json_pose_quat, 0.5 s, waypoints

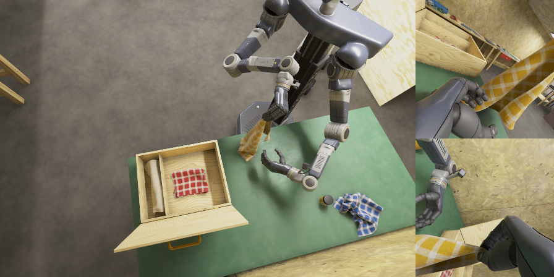R 480 147 1177, 72 -11 -68, 38 89 26, 0, tips 13 38 125, 17 49 125, 3 49 126, -13 47 122, -27 49 110. L 489 247 965, -49 -81 -32, -85 52 0, 46, tips 15 -16 124, 21 -78 126, 4 -78 125, -13 -78 122, -28 -80 110. Base. Camera 986 322 2060, -25 -29 -92, -75 66 0
{"right": {"position": [0.480, 0.147, 1.177], "rotation": [0.396, 0.231, 0.888, 0.041], "gripper": 0.000, "thumb": [0.013, 0.038, 0.125], "index": [0.017, 0.049, 0.125], "middle": [0.003, 0.049, 0.126], "ring": [-0.013, 0.047, 0.122], "little": [-0.027, 0.049, 0.110]}, "left": {"position": [0.489, 0.247, 0.965], "rotation": [0.509, 0.398, -0.708, 0.286], "gripper": 0.046, "thumb": [0.015, -0.016, 0.124], "index": [0.021, -0.078, 0.126], "middle": [0.004, -0.078, 0.125], "ring": [-0.013, -0.078, 0.122], "little": [-0.028, -0.080, 0.110]}, "base": [0.000, 0.000, 0.000]}

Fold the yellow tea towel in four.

{"right": {"gripper": 0.001, "thumb": [0.018, 0.062, 0.115], "index": [0.019, 0.037, 0.120], "middle": [0.005, 0.041, 0.123]}, "left": {"position": [0.469, 0.220, 0.953], "rotation": [0.527, 0.327, -0.750, 0.230], "gripper": 0.053, "thumb": [0.015, -0.013, 0.124], "index": [0.021, -0.080, 0.126], "middle": [0.004, -0.081, 0.125], "ring": [-0.013, -0.082, 0.122], "little": [-0.027, -0.084, 0.110]}}
